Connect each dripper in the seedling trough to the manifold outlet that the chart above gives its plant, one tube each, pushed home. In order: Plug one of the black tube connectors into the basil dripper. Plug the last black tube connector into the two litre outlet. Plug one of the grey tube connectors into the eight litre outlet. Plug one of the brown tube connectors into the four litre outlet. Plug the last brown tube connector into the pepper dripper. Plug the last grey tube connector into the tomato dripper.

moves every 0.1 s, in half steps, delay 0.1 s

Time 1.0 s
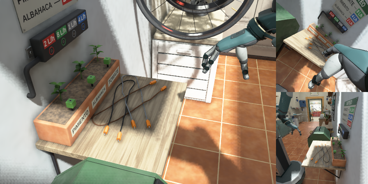C534 R563596414500600500408500539096t515488623i521606624m504606625e552466423

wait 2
B501500500
B503500500
B504500500
B505500500
B505500500
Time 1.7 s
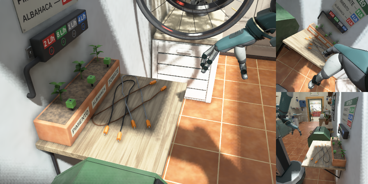C534 R561596415500600500408500539096t515488623i521606624m504606625e551466424

B506500500
B508500500
B509500500
B509500500
B509500500
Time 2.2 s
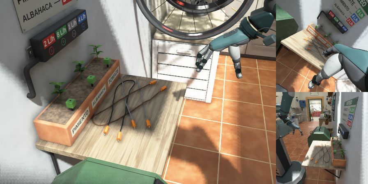C534 R557596417500600500408500539096t515488623i521606624m504606625e547466425

B510500500
B511500500
B511500500
B511500500
B510500500
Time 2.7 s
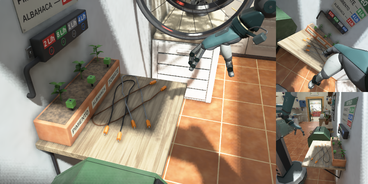C534 R552596419500600500408500539096t515488623i521606624m504606625e542466428

B510500500
B510500500
B510500500
B509500500
B508500500
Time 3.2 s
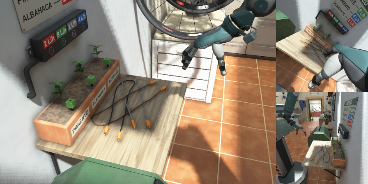C534 R547596421500600500408500539096t515488623i521606624m504606625e537466430

B507500500
B506500500
B505500500
B504500500
B503500500
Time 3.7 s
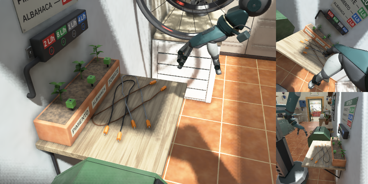C534 R544596422500600500408500539096t515488623i521606624m504606625e534466431

hold
hold
hold
hold
hold
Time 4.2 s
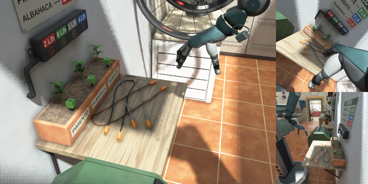C534 R544596422500600500408500539096t515488623i521606624m504606625e533466431

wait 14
B500500496
B499500492
B499500490
hold
hold
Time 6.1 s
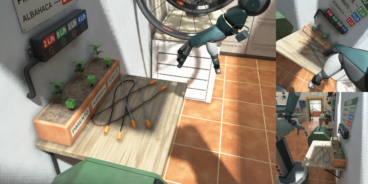C534 R545596424500600500409500541096t515488623i521606624m504606625e535466433

hold
hold
hold
hold
hold
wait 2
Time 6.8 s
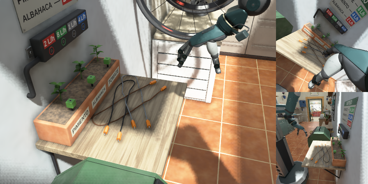C534 R545596424500600500409500541096t515488623i521606624m504606625e535466433

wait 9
R500502500
R500510500e500510500
R500522500e500522500
R500534500e500534500
R500544500e498546501
R500548500e497552502
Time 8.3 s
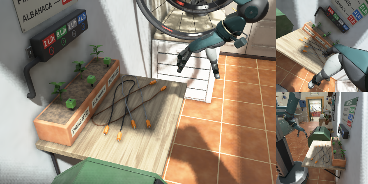C534 R545604424500600500409500541096t515488623i521606624m504606625e534473433

R500538500e498540501
R500532500e502530499
R500538500e502538499
R500544500e500546500
R500540500e500542500
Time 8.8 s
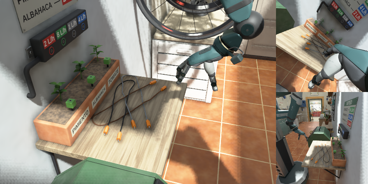C534 R545615424500600500409500541096t515488623i521606624m504606625e534485433

R500536500e500534500
R500538500e500538500
R500536500e500536500
R500536500e500536500
R500536500e501536502
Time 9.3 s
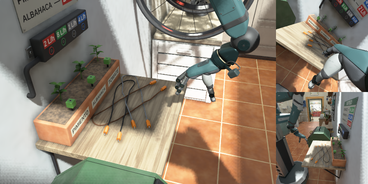C534 R545625424500600500409500541096t515488623i521606624m504606625e534495433

R500538500e500538500
R500536500e500536500
R500530500e503530500
R501520502e504518499
hold
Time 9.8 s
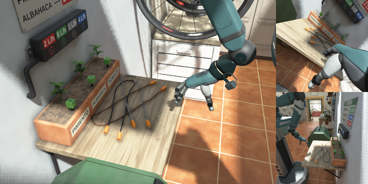C534 R545634424500600500409500541096t515488623i521606624m504606625e534503433

hold
hold
hold
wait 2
Ri499500500m500490500
Ri497500500m500466493
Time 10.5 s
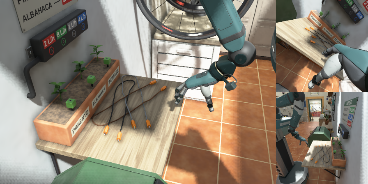C534 R545634424500600500409500541096t515488623i521606624m504604625e535503433

Ri495500500m501445471
Ri495500500m502450457
Rm502472461
hold
Rm500497492
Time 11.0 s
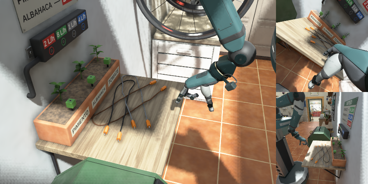C534 R545634424500600500409500541071t515488623i515605624m506544580e535503433

Rm500500495
hold
R497500500t500504501i500492501m500501497
R477490503499500506500t500512501i500483498
R454478506500502513500t500511501i500484497
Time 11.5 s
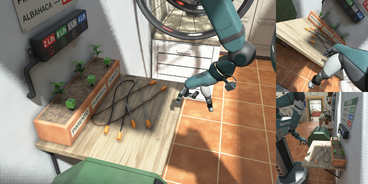C534 R543633424498600500409499541062t515492624i515596625m506544574e535502432

R432466507501502517500t500512499i500485487
R419460510500502520500t500510494i501487485
R413456509500502523500t500512487i501489488
R413454509498502524500t500512484i501490494
R414454506498502524500t501511488i501492499
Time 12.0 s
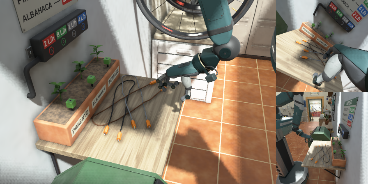C534 R521622427480598500412482543031t516512613i516574608m506544574e537491426

R415454505497502522500t501512494
R415452505496504524500t500503499i500499499
R417450507496504524500t500506498i501493497m500500498
R418450506496502524500t500502499i500499500m501500500
R417448504496502524500i500500501
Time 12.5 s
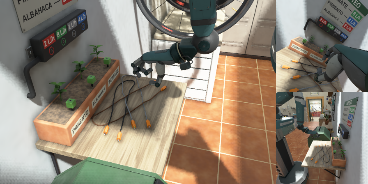C534 R497609428459591497418465546016t516523606i518566606m506544573e540483421

R421448503496502524500t501502499i500499500m500500501
R428452503496502521500t501502500i500502500
R443462501498500517500
R460472501497500512500
R478486502
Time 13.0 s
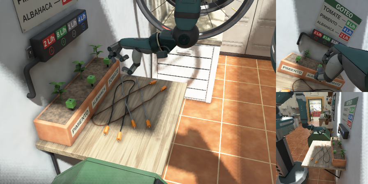C534 R479597429445583494426454549016t517525606i517569607m506544574e541480418

R493496501500500503500
hold
hold
hold
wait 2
R495514494495498491500
